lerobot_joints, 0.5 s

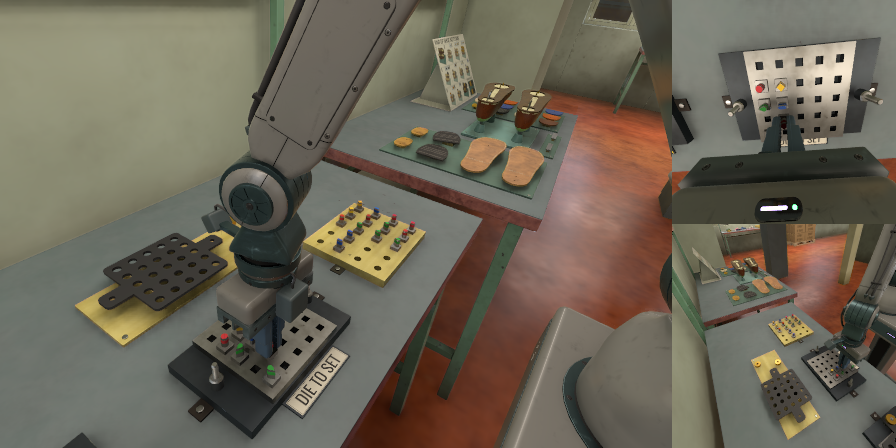R joints -18 31 3 125 -4 24 19, 441 144 54, 0 0 -100, 9 -100 0, 8. Torso joints 545. Base. Camera 208 360 448, 48 -69 -55, -78 -62 9
{"j1.pos": -17.8, "j2.pos": 31.1, "j3.pos": 3.4, "j4.pos": 124.6, "j5.pos": -4.2, "j6.pos": 24.3, "j7.pos": 19.1, "grip.pos": 7, "t1.pos": 544.9, "forward.pos": 0.0, "left.pos": 0.0, "turn_left.pos": 0.0}

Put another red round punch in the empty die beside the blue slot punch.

{"j1.pos": -17.9, "j2.pos": 31.4, "j3.pos": 3.3, "j4.pos": 124.6, "j5.pos": -4.3, "j6.pos": 23.9, "j7.pos": 19.2, "grip.pos": 16, "t1.pos": 544.9, "forward.pos": -0.1, "left.pos": 0.0, "turn_left.pos": 0.0}
